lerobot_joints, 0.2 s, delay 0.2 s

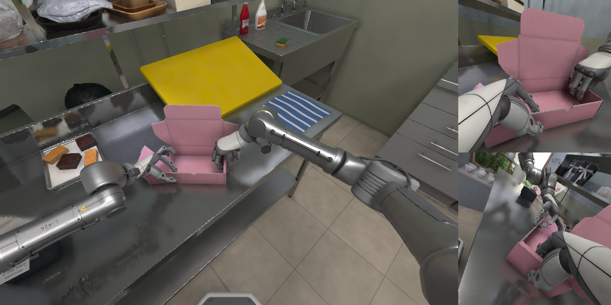R joints 48 30 -51 97 80 -65 -37, 586 15 884, 0 9 -100, -11 99 9, 4, tips 17 41 132, 25 63 133, 6 61 132, -11 47 62. L joints 11 57 -41 124 30 -36 76, 536 194 892, 2 -64 -77, -100 0 -2, 49, tips 16 -35 136, 23 -54 133, 11 -145 111, -13 -145 106. Torso joints 780. Base. Head 0 49. Camera 133 1 1476, 66 0 -75, 0 -100 0
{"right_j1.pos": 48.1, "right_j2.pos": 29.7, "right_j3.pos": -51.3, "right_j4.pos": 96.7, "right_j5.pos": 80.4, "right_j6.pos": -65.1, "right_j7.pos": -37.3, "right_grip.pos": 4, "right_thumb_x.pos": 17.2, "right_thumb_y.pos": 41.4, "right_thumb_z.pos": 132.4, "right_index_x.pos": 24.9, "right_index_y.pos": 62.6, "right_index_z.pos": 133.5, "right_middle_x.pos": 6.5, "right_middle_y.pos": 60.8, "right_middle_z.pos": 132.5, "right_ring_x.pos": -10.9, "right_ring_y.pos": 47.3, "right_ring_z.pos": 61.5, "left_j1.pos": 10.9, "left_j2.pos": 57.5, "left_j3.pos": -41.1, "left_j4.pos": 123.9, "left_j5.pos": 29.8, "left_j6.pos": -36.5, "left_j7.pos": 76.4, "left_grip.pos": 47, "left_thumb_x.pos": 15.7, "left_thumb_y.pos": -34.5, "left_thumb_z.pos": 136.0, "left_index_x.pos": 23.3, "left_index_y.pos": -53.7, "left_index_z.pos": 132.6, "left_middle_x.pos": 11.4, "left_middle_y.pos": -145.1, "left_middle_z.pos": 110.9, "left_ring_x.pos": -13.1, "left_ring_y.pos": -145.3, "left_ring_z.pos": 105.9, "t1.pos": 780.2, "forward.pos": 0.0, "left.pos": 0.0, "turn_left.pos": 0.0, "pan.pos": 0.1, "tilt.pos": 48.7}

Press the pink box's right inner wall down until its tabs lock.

{"right_j1.pos": 45.2, "right_j2.pos": 30.1, "right_j3.pos": -47.8, "right_j4.pos": 95.3, "right_j5.pos": 85.7, "right_j6.pos": -62.5, "right_j7.pos": -43.3, "right_grip.pos": 0, "right_thumb_x.pos": 18.2, "right_thumb_y.pos": 71.5, "right_thumb_z.pos": 118.5, "right_index_x.pos": 23.2, "right_index_y.pos": 51.4, "right_index_z.pos": 129.4, "right_middle_x.pos": 5.9, "right_middle_y.pos": 53.7, "right_middle_z.pos": 129.8, "right_ring_x.pos": -10.8, "right_ring_y.pos": 46.2, "right_ring_z.pos": 61.3, "left_j1.pos": 11.4, "left_j2.pos": 57.7, "left_j3.pos": -41.6, "left_j4.pos": 123.6, "left_j5.pos": 31.2, "left_j6.pos": -36.5, "left_j7.pos": 76.4, "left_grip.pos": 32, "left_thumb_x.pos": 16.7, "left_thumb_y.pos": -37.5, "left_thumb_z.pos": 135.4, "left_index_x.pos": 23.3, "left_index_y.pos": -53.6, "left_index_z.pos": 132.6, "left_middle_x.pos": 6.1, "left_middle_y.pos": -140.4, "left_middle_z.pos": 113.9, "left_ring_x.pos": -10.3, "left_ring_y.pos": -141.6, "left_ring_z.pos": 108.5, "t1.pos": 780.0, "forward.pos": 0.0, "left.pos": 0.0, "turn_left.pos": 0.0, "pan.pos": 0.2, "tilt.pos": 48.7}
